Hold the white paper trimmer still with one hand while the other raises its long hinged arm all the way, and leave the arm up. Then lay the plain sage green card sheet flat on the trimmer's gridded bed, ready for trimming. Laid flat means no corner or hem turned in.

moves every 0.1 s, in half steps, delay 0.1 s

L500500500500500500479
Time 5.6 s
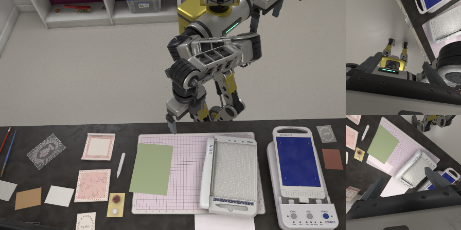C558 R496696366500600500572500570110e543669412 L562672440500600500428500431110e591639502

R501510504499490496500e499488512 L510514509498502500500
R502524509496474491500e500474527 L527536525498506500467
R503538515491458485500e499474529 L540564530494512501500
R504548519488446481500e497478522 L546588524488520499475
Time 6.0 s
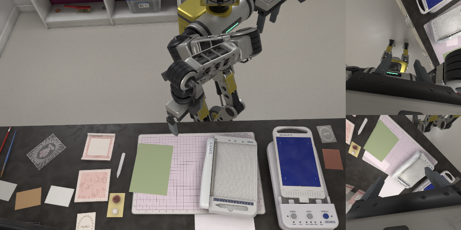C558 R496700367505600498562498578110e543666415 L565678443500600498426499433060e595639506

R504552519485442478500e491476518 L540602506484528498500
R504552519481442477500 L529606484480536497485
R504552519477444476500 L515606465478540499500
R506550518473446475500 L498602448478542499490e534530471
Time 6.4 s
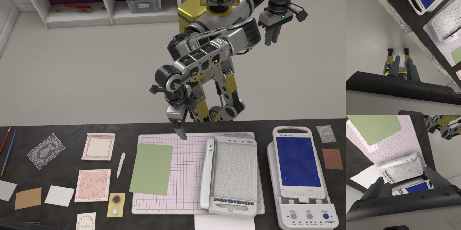C558 R497711371524597492524502597110e542661419 L573700443500599485413492452020e610644513

R506548516471446476500 L483596436478540497500e515524454
R504548515466448477500 L468588428476540496500e505526439
R504548515464450477500 L459580422478538499500e494528431
R507548514462452478500 L452574418478536499491
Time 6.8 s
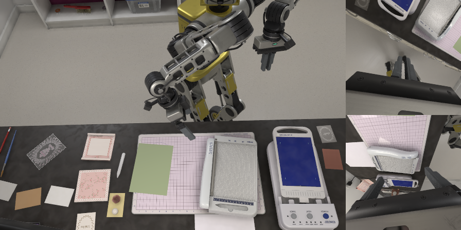C558 R498722375546587484487525596110e534654419 L568720429494595470402488483009e615651503

R508548510458454479500 L447568415478536499500
R510548509456456479500 L443564414480536499500
R511548507454458478500 L443560414480534497500e466542422
R511546505451462480500 L441558413480532497500e459544424
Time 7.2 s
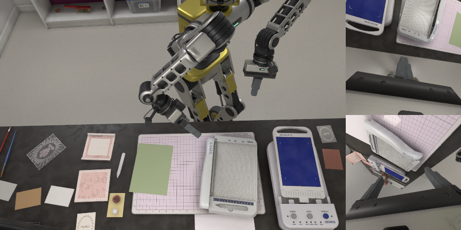C558 R500732377566572478464556575110e520649412 L557735411485590459401489511000e611659486

R512544503447466481500 L437556413480532497500e460554426
R515544499445468480500 L435554412480530499500e460566428
R515546497445472480500 L435554412482530500500e458574434
R515546496443476480500 L435552412482530498500e461592439
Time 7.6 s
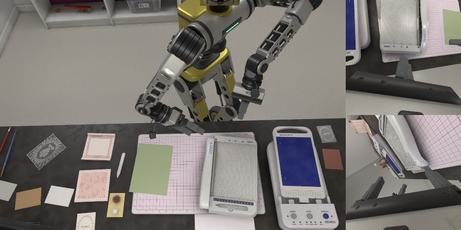C558 R503742378582550472461585537110e498652400 L543748393475584451407493536000e603671470

R515544496454484476500 L441546420482528498500e469600449
R514540495474492473500 L451538432484524498500e475600461
R509528498489498479500 L468524455490514500500e481570477
R504512501497500489500 L487512478
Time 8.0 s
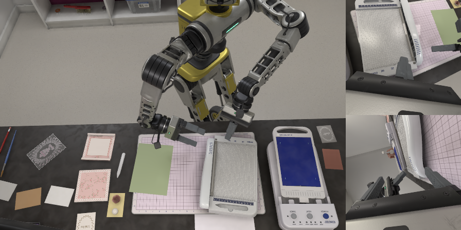C558 R506751376592525470476597508110e476666390 L531757378466578448416499554000e596692459

R502502500499500498500 L499500494498500500500
R500500500
hold
hold
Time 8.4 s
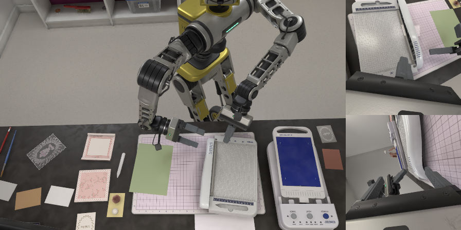C558 R507752376593522469479597507110e472670389 L530758376465578447417500555000e595696458

R515512496 L500524500
R529526491 L500546500e501536496
R534528488 L500550498e503546497
R532520487 L500538498e500534498
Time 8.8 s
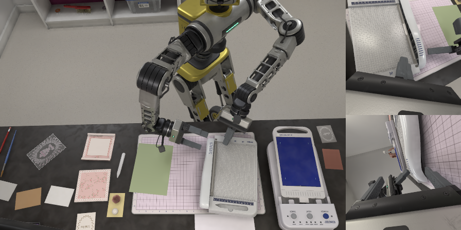C558 R511756375593522469479597507110e471672388 L530764376465578447417500555000e594699457

R531510491 L500528500
R527506490 L500530502
R525504490 L500532502
R519504488504500499460
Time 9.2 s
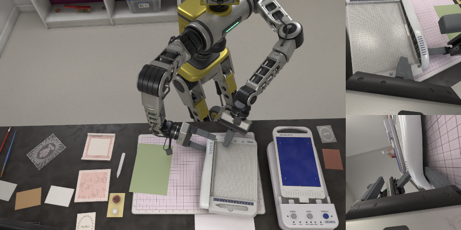C558 R517757373592522469479598507110e471674387 L530766376465576445416501555000e595703457

R504504491517500496460
R490498489530502489460
R494478490525502483460
R494468490515502479460
